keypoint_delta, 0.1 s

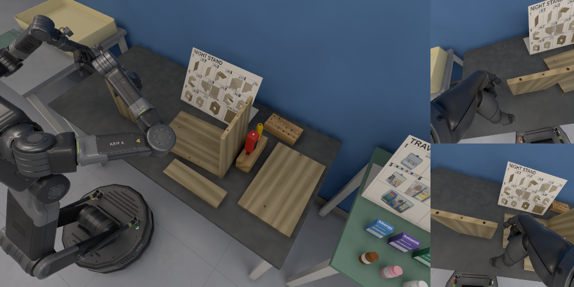R -366 723 761, -40 92 6, 71 27 65, 52, tips 15 -1 125, 19 90 127, 6 43 74, -10 40 66, -21 39 60. L -562 724 901, 18 91 -36, -37 -27 -89, 53, tips 15 1 124, 19 -91 127, 6 -44 74, -10 -40 66, -22 -39 60. Base. Camera 1050, 0 83 56, 100 0 0

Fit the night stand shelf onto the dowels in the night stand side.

R504493498496499497502501503t500500500i497503499m500500500r500500500l500500499 L497493502498498497502501504t500500500i497497499m500500500r500500500l500500500 B500500500
